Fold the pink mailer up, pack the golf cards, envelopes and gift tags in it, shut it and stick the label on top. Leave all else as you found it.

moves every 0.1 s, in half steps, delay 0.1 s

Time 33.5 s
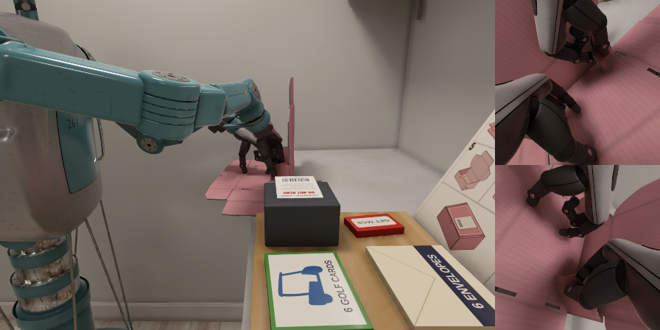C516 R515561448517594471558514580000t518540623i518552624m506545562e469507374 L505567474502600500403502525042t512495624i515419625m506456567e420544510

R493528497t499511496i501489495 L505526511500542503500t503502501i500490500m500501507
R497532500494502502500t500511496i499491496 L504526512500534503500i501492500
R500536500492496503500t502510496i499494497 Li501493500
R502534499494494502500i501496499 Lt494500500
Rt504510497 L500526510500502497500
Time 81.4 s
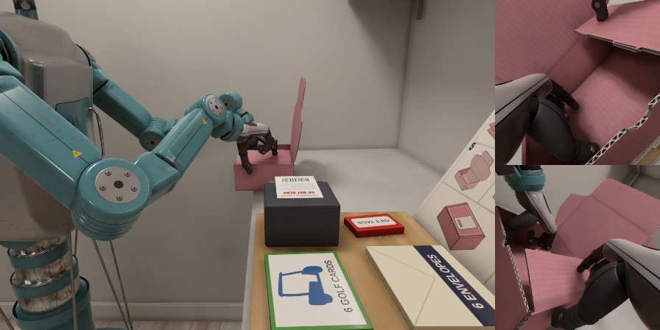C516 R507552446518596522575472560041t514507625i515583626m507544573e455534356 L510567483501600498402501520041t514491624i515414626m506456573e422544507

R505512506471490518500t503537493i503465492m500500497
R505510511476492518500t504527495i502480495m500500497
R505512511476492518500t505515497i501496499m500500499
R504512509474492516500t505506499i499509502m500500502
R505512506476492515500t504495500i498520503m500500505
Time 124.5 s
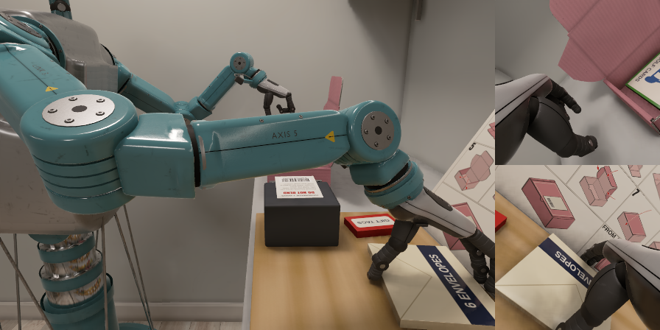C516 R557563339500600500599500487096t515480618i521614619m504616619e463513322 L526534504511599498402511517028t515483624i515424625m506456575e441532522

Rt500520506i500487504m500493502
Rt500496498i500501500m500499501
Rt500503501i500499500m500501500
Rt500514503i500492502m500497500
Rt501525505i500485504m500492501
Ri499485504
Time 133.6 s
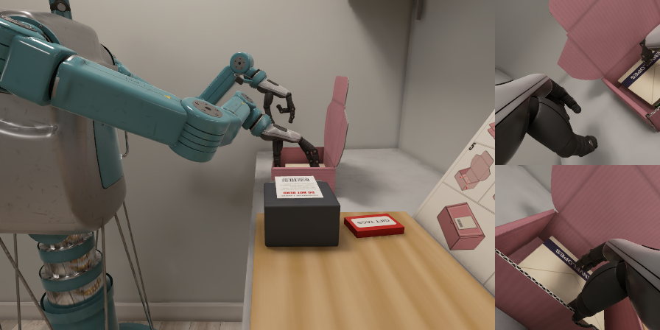C516 R530561457521598498597479488094t515494625i521602626m504604625e477520390 L526534504511599498402511517028t515483624i515424625m506456575e441532522

hold
hold
hold
Rt500499500
Rt500497499
R500490500500498500500t500499500
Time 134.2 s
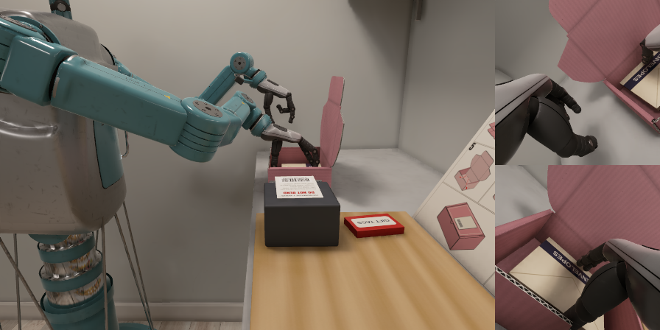C516 R530561457521598498597479489096t515488623i521602625m504604625e477520390 L526534504511599498402511517028t515483624i515424625m506456575e441532522

R503474500500496500500t500508502i500496501m500497500
R504468499t500516504i500491502m500494500
R504472499500498503500t500527504i500485502m500489500
R506476501t500500499i501506498m500499500
R506476501499500506500t500492498i501511497m500501500
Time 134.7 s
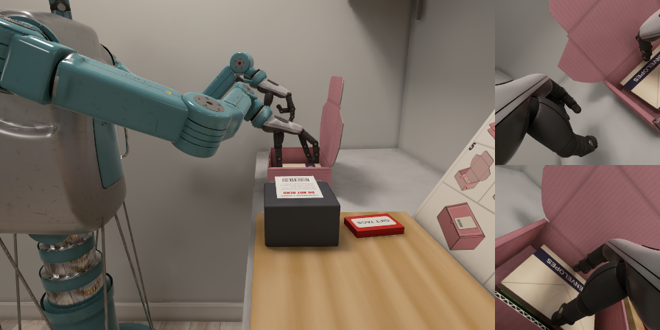C516 R531554457520598498598480491069t515507627i521587629m504596625e479517389 L526534504511599498402511517028t515483624i515424625m506456575e441532522

R503462500500500510500t500491498m500499500
R499438498502500516500t500499499i500506498
R492434481502500516500i500499498m500496500
R485448452502500513500t500501500i500505499m500499500e517480456
R481464408501500512500t500510501i500499500m500496500e522486410
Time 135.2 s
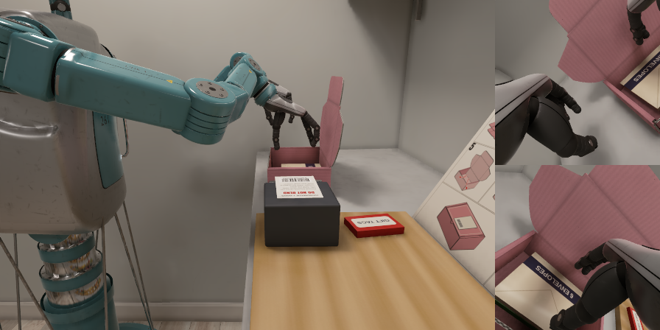C516 R529541453508600499599492491081t515499625i521595627m504594625e482511386 L526534504511599498402511517028t515483624i515424625m506456575e441532522

R475472370501500512500t500503500i500501499m500498500e515488371
R474482351501500512500i500497499m500498500e500496357
R475488353500502510500t500497499i500501499e485502363
R485494370499506508500i500499499e477502386
R499500392499512506500i500497500e477500413
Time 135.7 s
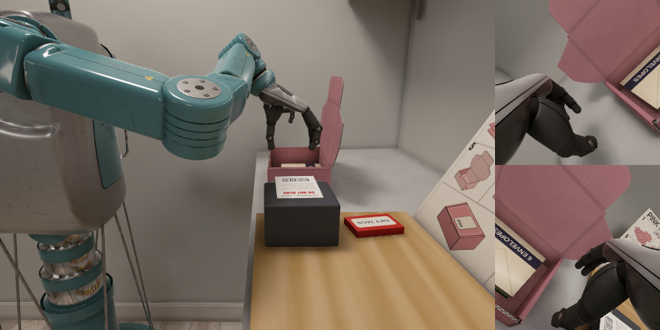C516 R523536418500600501599500489076t515502625i521595626m504592625e481510352 L526534504511599498402511517028t515483624i515424625m506456575e441532522

R513502405499526506500e481498440
R526504410499542506500t500504500i500499500m500498500e489492461
R542504415501558504500t499500500i500499500m500500499e500470476
R552504418501572504500t500499500m500501500e511448487
R563504423502584503500m500501500e519434506
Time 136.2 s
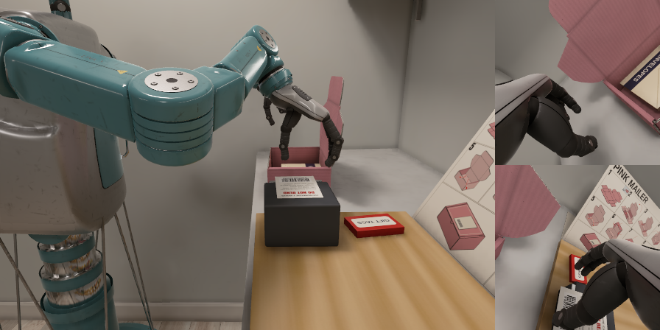C516 R532537392496600503582505442075t515502624i521592626m504592625e479505342 L526534504511599498402511517028t515483624i515424625m506456575e441532523

R573508427501594502500e525430531
R574508442500588500500e527438552
R563506457499574498500e524458561
R554506469499562498500e520480569
R550506474499558498500
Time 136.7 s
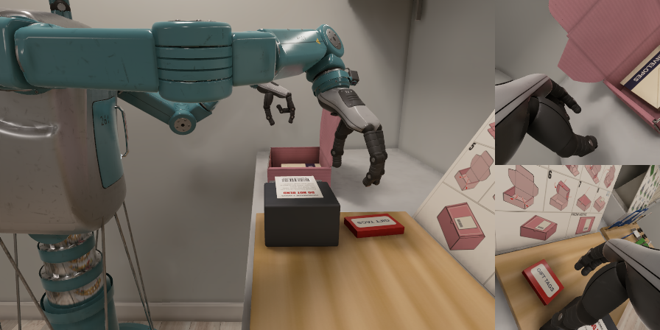C516 R548538380498600505529506404075t515502624i521592626m504592625e485492355 L526534504511599498402511517028t515483624i515424625m506456575e441532522

R534506483500540500500
R514504495500516500500
R503502500499502498500
hold
hold
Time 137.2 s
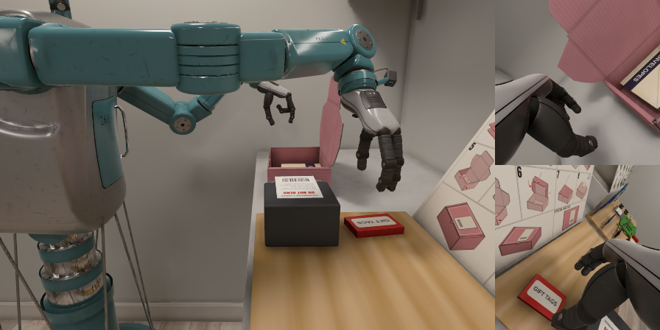C516 R552539377499600505511505401075t515502624i521592626m504592625e487491363 L526534504511599498402511517028t515483624i515424625m506456575e441532522

hold
R500540500
R500578497500498500500
R500592497
R500582500
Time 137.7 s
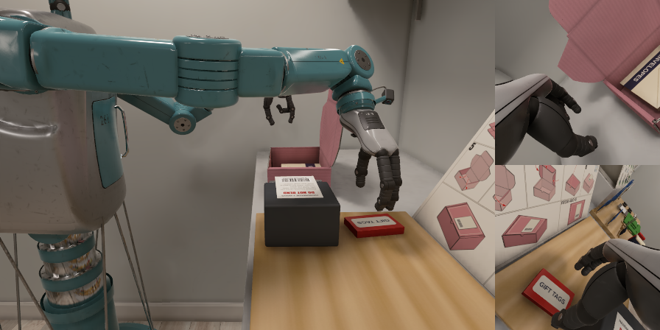C516 R552552377499600505512505401075t515502624i521592626m504592625e486498364 L526534504511599498402511517028t515483624i515424625m506456575e441532522

R498562501
R500542500
R502522499
hold
hold
